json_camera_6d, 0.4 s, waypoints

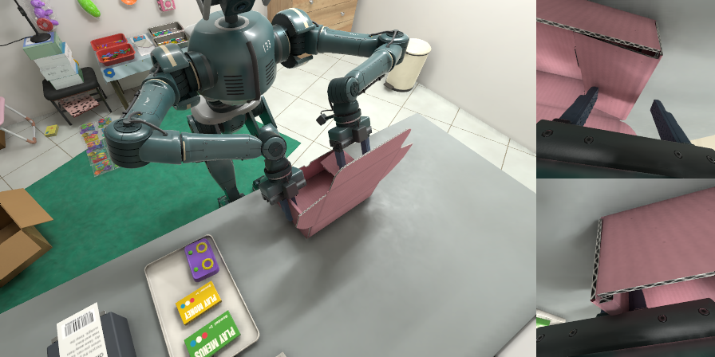R 65 98 728, 28 85 45, 83 -45 33, 9. L 247 -43 755, 29 85 44, 83 -45 33, 80. Base. Camera 661, -2 -61 -79
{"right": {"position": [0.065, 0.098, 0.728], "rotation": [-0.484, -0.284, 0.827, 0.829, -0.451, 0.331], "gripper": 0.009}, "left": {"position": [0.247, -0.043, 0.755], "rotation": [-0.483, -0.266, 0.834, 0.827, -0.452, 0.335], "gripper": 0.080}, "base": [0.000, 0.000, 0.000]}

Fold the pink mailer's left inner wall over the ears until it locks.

{"right": {"position": [0.065, 0.106, 0.736], "rotation": [-0.477, -0.260, 0.839, 0.829, -0.450, 0.332], "gripper": 0.000}, "left": {"position": [0.253, -0.031, 0.776], "rotation": [-0.483, -0.269, 0.833, 0.827, -0.452, 0.334], "gripper": 0.080}, "base": [0.000, 0.000, 0.000]}
